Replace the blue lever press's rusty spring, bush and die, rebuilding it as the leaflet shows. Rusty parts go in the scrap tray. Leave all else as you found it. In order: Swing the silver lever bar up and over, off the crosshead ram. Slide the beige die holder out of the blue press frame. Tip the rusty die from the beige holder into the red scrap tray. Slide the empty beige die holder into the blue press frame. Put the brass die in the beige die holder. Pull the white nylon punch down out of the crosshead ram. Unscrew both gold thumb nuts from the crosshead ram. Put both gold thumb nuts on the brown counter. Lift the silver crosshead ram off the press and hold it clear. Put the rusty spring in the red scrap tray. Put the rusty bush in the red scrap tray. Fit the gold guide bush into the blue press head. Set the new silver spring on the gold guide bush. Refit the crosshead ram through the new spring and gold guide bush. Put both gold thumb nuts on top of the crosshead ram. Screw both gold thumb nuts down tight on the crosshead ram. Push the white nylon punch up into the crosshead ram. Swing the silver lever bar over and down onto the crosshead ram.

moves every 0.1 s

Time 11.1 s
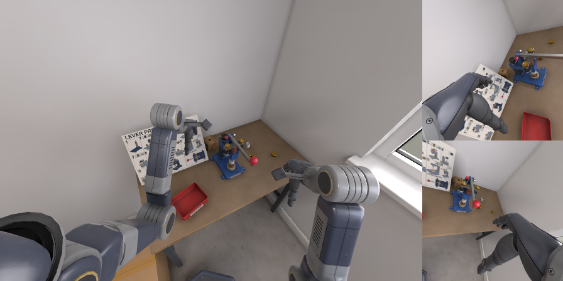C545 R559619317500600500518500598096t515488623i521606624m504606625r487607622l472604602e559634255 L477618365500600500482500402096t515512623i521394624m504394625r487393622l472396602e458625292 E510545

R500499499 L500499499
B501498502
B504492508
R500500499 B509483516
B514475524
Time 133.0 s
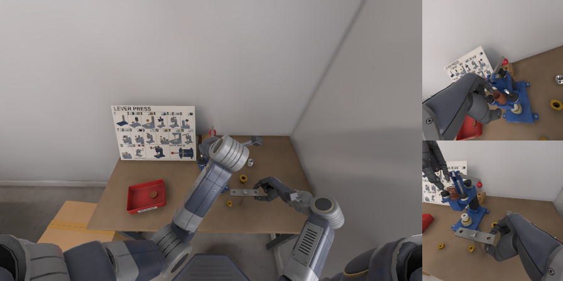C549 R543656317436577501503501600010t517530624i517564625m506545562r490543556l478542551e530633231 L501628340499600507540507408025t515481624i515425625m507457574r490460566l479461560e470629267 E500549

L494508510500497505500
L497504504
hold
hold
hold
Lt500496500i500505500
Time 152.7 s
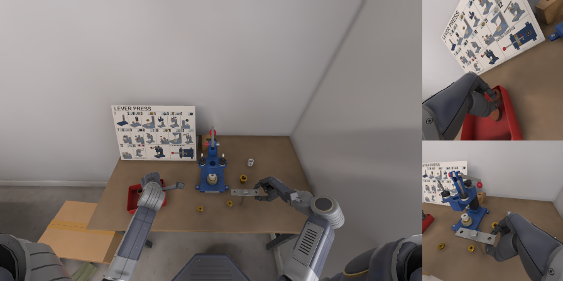C549 R543656317436577501503501600011t515529624i515565625m506545562r490543556l478542551e530633231 L435678334486599510536515408000t515462624i517445626m506454563r490457556l478458551e437635227 E500549

Lt501500500i500501500
Lt500501500i500499500
Lt500503500i500498500
Lt500504500i500497500
Li500497500
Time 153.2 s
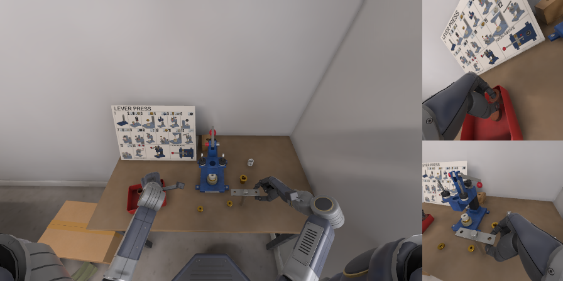C549 R543656317436577501503501600011t515529624i515565625m506545562r490543556l478542551e530633231 L436678334486599510536514408003t515466624i517442627m506454563r490457556l478458551e437635227 E500549

Lt501500500i499496500m500500501r500500501l500500501
Lt500499500i499498499m500502504r500500503l500501504
Li499500499m500502508r500501503l500501503
Lm500501504r500502506l501502505
L500494500m500502504r500501504l500500503
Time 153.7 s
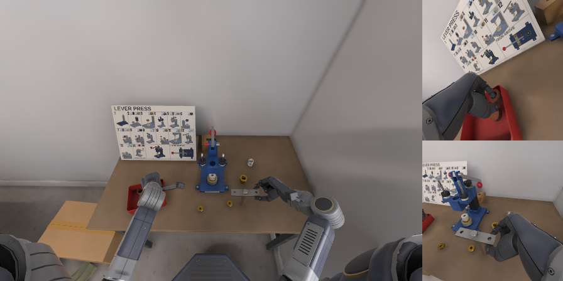C549 R543656317436577501503501600011t515529624i515565625m506545562r490543556l478542551e530633231 L436678334486599510536514408003t515466624i516440626m507456569r490459561l478460556e437635227 E500549

L500484500m500501504r500500504l500500503
L506475498500501498500r500500502l500500502
L517469496500502495500r500500502
L529471493500504491500m500499502r500500502
L541480490500507487500r500500502l501500501
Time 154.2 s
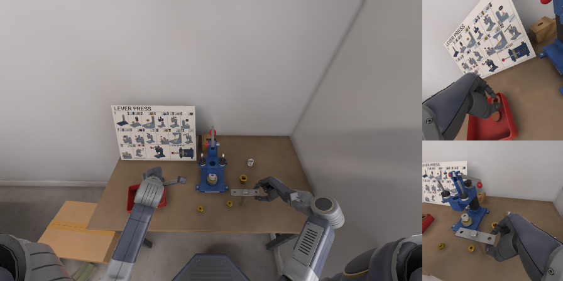C549 R543656317436577501503501600011t515529624i515565625m506545562r490543556l478542551e530633231 L445664332496599511533511406002t515466624i516440626m507457573r490459565l478460558e437635227 E500549

L547487489500508485500r500501501
L549489489500508485500r500501501
L550489489500509485500l500501501
L550489488500509484500
L549489488500508484500
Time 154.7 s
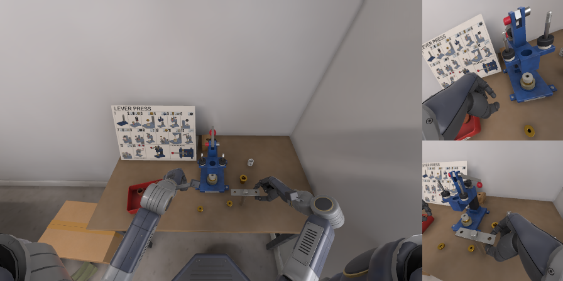C549 R543656317436577501503501600011t515529624i515565625m506545562r490543556l478542551e530633231 L473658326526596509520504402002t515466624i516440626m507457574r490460566l479461560e435634227 E500549

L549489488500508484500
L549489489500508484500
L549490489500508484500
L549490489500508485500
L548490489500508485500
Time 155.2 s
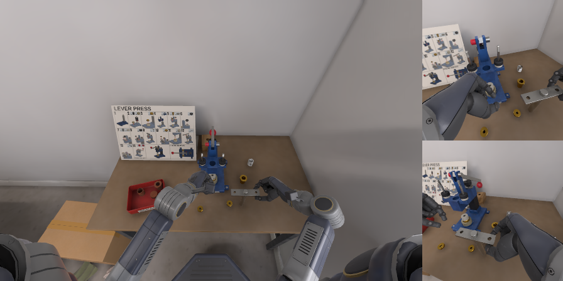C549 R543656317436577501503501600011t515529624i515565625m506545562r490543556l478542551e530633231 L501652320553585503506500400002t515466624i516440626m507457574r490460566l479461560e435635229 E500549

L542491490500507486500
L532493492500506490500
L519496495500504494500
hold
L501499499
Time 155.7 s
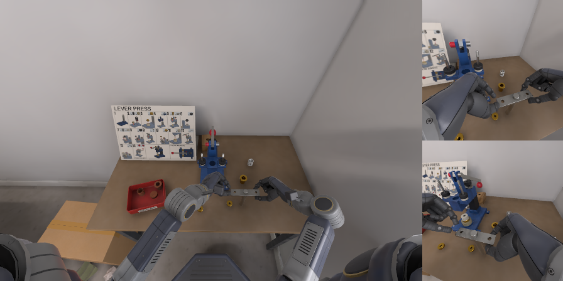C549 R543656317436577501503501600011t515529624i515565625m506545562r490543556l478542551e530633231 L514650318564577498498500400002t515466624i516440626m507457574r490460566l479461560e436635232 E500549

hold
hold
Lt500509500i499492500
Lt500515500i499486500
hold
Li500493500
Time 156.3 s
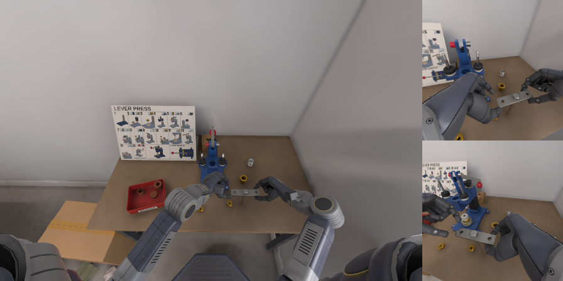C549 R543656317436577501503501600011t515529624i515565625m506545562r490543556l478542551e530633231 L514650318564577499498500400022t515479624i515427626m507457574r490460566l479461560e436635232 E500549

hold
hold
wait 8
L503503498
L508509498501499499500
L512512498
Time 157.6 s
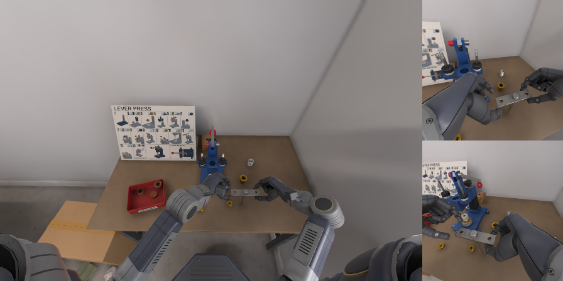C549 R543656317436577501503501600011t515529624i515565625m506545562r490543556l478542551e530633231 L515652318564576499499500400024t515481624i515426626m507457574r490460566l479461560e436635232 E500549

L513513497
L509510498
L504505499
hold
hold
Lt500495500i500505500
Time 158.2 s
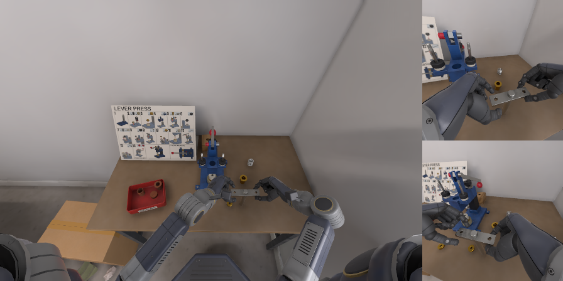C549 R543656317436577501503501600011t515529624i515565625m506545562r490543556l478542551e530633231 L519656318565576500499501400024t515481624i515426626m507457574r490460566l479461560e436636233 E500549

Rt501517495i503482495 Lt500488500i500513500
Lt500488500i500513500
Lt500490500i500507500
Lt501498499i501505498
Lt501491497i502512496m500500498r500500498l500499498
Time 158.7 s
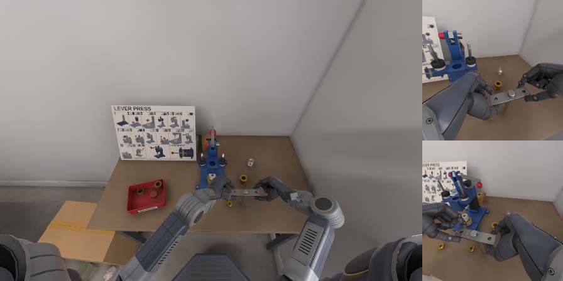C549 R543656317436577501503501600010t515530624i515565626m506545562r490543556l478542551e530633231 L519656318565576500499501400011t515472625i515435626m507457574r490460566l479461560e436636233 E500549

Lt501484494i503519493m500500497r500500497l501500497
Lt501481494m500500497l501500497
Lt501481494i503518494m500500497r500500497l501499497
Lm500500497r500500497l501500497
Lm500500497r500500497l500500498
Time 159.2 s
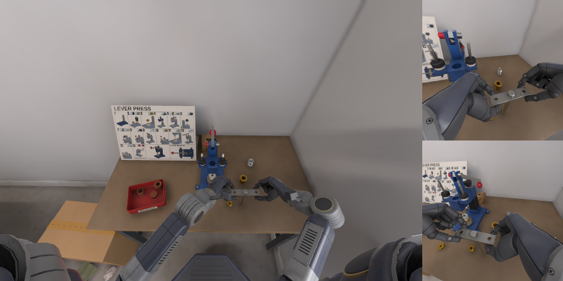C549 R543656317436577501503501600010t515529624i515565626m506545562r490543556l478542551e530633231 L519656318565576500499500400010t515472624i515437625m507456570r490460562l479460555e436636233 E500549

Li503519494m500500497r500500497l500500498
hold
Lm500500497r500499497l500499498
hold
R500497499 L500497499m500500497l500499498
R500494499 L500494499m500499498r499499499
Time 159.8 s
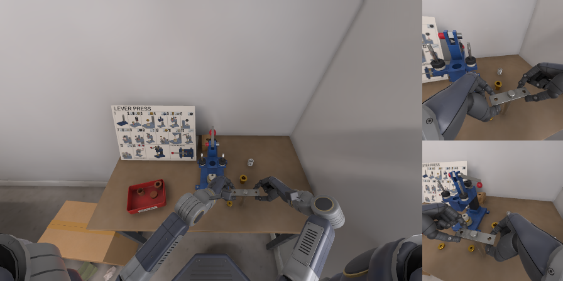C549 R543655317436577501503501600011t514529624i515565626m506545562r490543556l478542551e530633231 L519656317565576500499500400010t515472624i515437626m507456564r491459557l479459552e436636233 E500549

R500490500501500501500 L500489499500500501500
R500487499501499502500 L500485499500500502500
R500487499500499502500t503517495i503482494 L500484499501500502500m500499499r500499499l500499500
R500489499500500502500 L500486499
R500493499 L500492498500500501500
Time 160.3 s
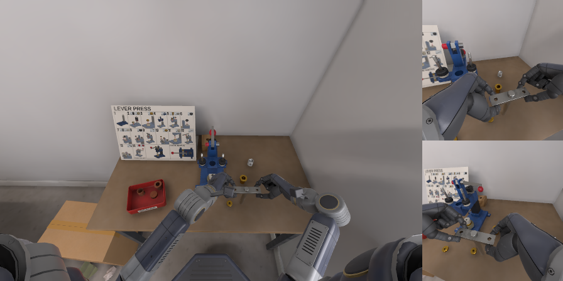C549 R543650317434575502503500600011t515529624i516565626m506545562r490543556l478542551e532634232 L519649317563578500499501400011t515472624i515437626m507455563r490458556l478458551e437636235 E500549

hold
hold
hold
hold
Ri502483494e504501498 Lt502483495i503518494r500499499
hold
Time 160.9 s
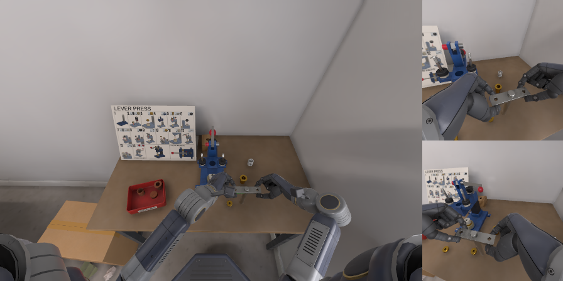C549 R543650317434575501503500600011t515529624i516564626m506545562r490543556l478542551e533634232 L519649317562578500499501400011t515472624i515437626m507455563r490457556l478458551e438636235 E500549

Re508501495
hold
R498498500t502516495i502484495e507500495 L498498499
R493497499e503499493 L493497499
R486495499 L486496499
